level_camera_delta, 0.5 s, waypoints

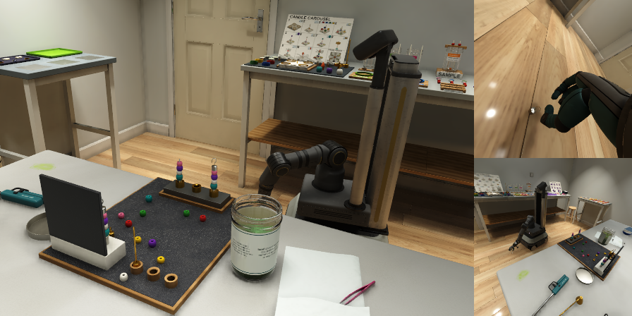R 65 1154 1732, -6 100 7, -69 -9 72, 6, tips 14 26 90, 15 53 91, 6 37 62. Base. Camera 1201, 2 40 92, 100 -4 0

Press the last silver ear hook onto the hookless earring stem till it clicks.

R499531500500506500497t500503500i500497500m500500500 B500500500
